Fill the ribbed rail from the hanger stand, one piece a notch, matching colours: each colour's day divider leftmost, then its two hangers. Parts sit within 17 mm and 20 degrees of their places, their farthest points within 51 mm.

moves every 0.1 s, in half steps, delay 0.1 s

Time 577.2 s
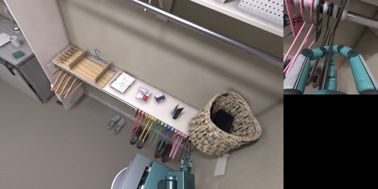C556 R657865329538518591586529458004t500492651i509505652m490506653e586847259

R533504555501500496500t500505499
R530504549t500503499
R526508541498500499500t500499499
R519516533t500498499i498499499
R514522524t500498500i496498499
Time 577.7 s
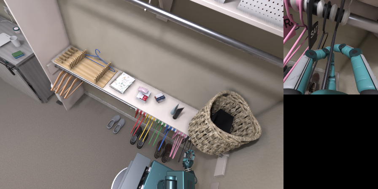C556 R665866343538516591587527459004t500496652i513507653m489506653e598843265

R510526513t500498500i497498499
R505526507t500497501i499499500
R502524501
R500516500
Rt500501500
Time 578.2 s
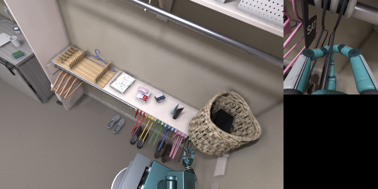C556 R668873346538516591587527459005t500492652i510506653m490506653e604840268

Rt500502499
hold
Rt500502499
Rt500495499i504502500m496502500
hold
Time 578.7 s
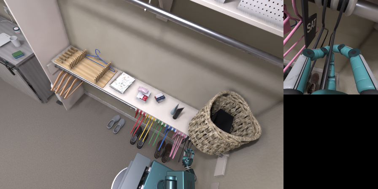C556 R668873346539516591587527458004t500493651i511506653m490506653e604840268

Rt500495499i504502500m496502500
Rt500493500i504502499m496502499
Rt500492501i504502499m496502499
Rt500494502i504502499m496502499
Ri506503501m495503500
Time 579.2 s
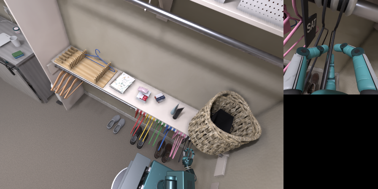C556 R668873346539516591587527458018t500484651i516509652m484509652e604840268

Rt500499501i506504501m494503500
Rm494503501
Ri503502500
hold
hold
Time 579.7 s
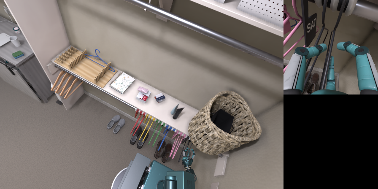C556 R668873346539516591587527458031t500480652i523513652m477513652e604840268

hold
R494500485
R485498467
R478494451
R472488442
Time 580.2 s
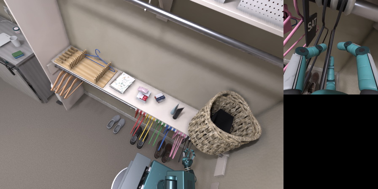C556 R666873343539516591587527458032t500480652i523513652m477514653e602841266

R464478427
R458466418
R463452424496502505500
R476438440490506510500
R490420458482510516500
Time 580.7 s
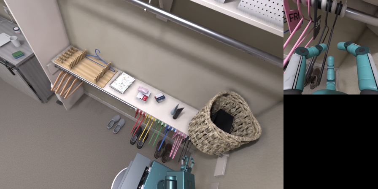C556 R658866325539518590586527458032t500480652i523513652m477514653e586847259

R499406476478514521500
R497398487477516525500
R492394491477518525500
R485390496478520524500
R479388504480522522500
